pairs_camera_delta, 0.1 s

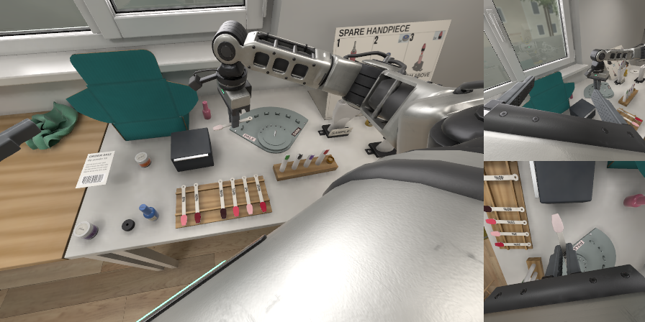R -23 -115 540, 0 56 83, -39 -76 52, 9. L -315 -70 222, 41 -71 57, 83 55 9, 110. Base. Head -33 56. Camera 525, 0 -56 -83

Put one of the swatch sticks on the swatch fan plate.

R: position x=+18 y=-35 z=+37 rotation rx=-0.1 ry=+10.6 rz=+15.2 grip=-9 | L: position x=+0 y=+0 z=+0 | base forward=+0 left=+0 turn_left=+0.0 | head pan=+0.1 tilt=+0.0
